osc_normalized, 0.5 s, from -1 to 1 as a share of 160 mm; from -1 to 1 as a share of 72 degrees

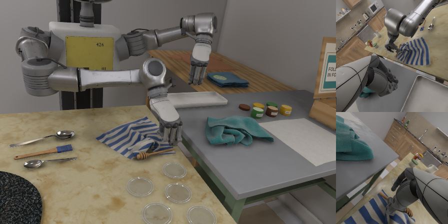R 725 100 800, -1 0 -100, 99 10 -1, 10, tips 17 32 122, 18 70 123, 7 47 80, -11 44 72. L 540 300 932, -8 5 -100, -82 57 10, 0, tips 17 -44 133, 26 -54 135, 6 -55 135, -11 -55 131. Base. Camera 1307 -284 1245, -76 48 -44, 48 87 13

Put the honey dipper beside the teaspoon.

[0.003, -0.011, -0.164, 0.000, 0.001, 0.003, 1.00, 0.008, 0.043, 0.000, 0.004, -0.041, 0.001, 0.000, 0.000, 0.000, 0.000, 0.000, 0.000, 0.000, 0.000, 0.000, 0.000, 0.000, 0.000, 1.00, 0.000, 0.000, 0.000, 0.000, 0.000, 0.000, 0.000, 0.000, 0.000, 0.000, 0.000, 0.000, 0.000, 0.000, 0.000]
